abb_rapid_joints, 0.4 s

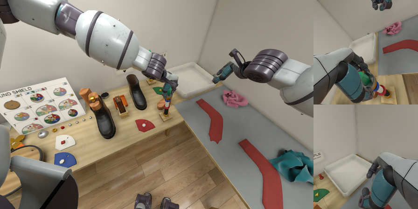R joints 86 63 -74 122 42 -66 102, 702 -209 1119, 25 43 -87, 89 -45 4, 18, tips 24 31 133, 25 85 135, 9 55 93. L joints 128 35 -130 122 50 -45 81, 618 38 1034, 1 3 -100, -90 44 1, 45, tips 22 -22 153, 34 -88 155, 9 -86 154. Torso joints 533. Base. Camera 147 16 1503, 61 12 -78, 20 -98 0
T_ROB_R: MoveAbsJ [85.9,63.2,-74.2,122.3,42.5,-65.5,101.5], vmax, fine, tool0;
T_ROB_R: g_MoveTo 18.5;
T_ROB_R: Set_thumb [24.0,30.9,133.0];
T_ROB_R: Set_index [25.3,85.0,135.0];
T_ROB_R: Set_middle [8.5,54.6,92.9];
T_ROB_L: MoveAbsJ [128.1,35.3,-129.8,122.0,49.8,-44.7,80.6], vmax, fine, tool0;
T_ROB_L: g_MoveTo 44.5;
T_ROB_L: Set_thumb [21.8,-21.9,153.0];
T_ROB_L: Set_index [34.3,-87.6,154.9];
T_ROB_L: Set_middle [9.0,-86.1,154.2];
Set_torso [532.7];
Set_base [0.0,0.0,0.0];

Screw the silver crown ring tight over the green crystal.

T_ROB_R: MoveAbsJ [85.6,63.1,-74.4,122.0,42.3,-65.4,101.6], vmax, fine, tool0;
T_ROB_R: g_MoveTo 18.6;
T_ROB_R: Set_thumb [24.0,31.0,133.0];
T_ROB_R: Set_index [25.1,85.0,134.9];
T_ROB_R: Set_middle [8.5,54.4,92.2];
T_ROB_L: MoveAbsJ [134.0,32.9,-140.0,117.4,63.2,-20.0,51.4], vmax, fine, tool0;
T_ROB_L: g_MoveTo 29.9;
T_ROB_L: Set_thumb [22.8,-42.4,149.1];
T_ROB_L: Set_index [32.9,-75.9,152.6];
T_ROB_L: Set_middle [8.1,-76.6,151.3];
Set_torso [534.9];
Set_base [0.0,0.2,0.0];
